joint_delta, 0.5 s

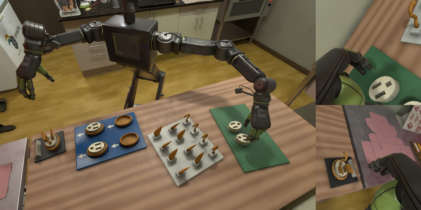R joints 88 38 -55 97 -119 101 -133, 548 -182 251, 0 0 -100, 100 0 0, 96, tips 15 -12 123, 21 106 124, 4 106 125, -13 107 122, -28 104 102. L joints 78 96 -80 62 110 -55 -30, 369 721 86, 1 0 -100, -99 -17 -1, 63, tips 15 -7 125, 24 -87 126, 6 -85 126, -10 -40 66, -21 -39 59. Torso joints 374. Base. Camera 912 444 728, -65 -19 -73, -30 95 2

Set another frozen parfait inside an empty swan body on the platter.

L462488442488570577464493t500495500i500501500m500503499r500500499l500500499 B500500500
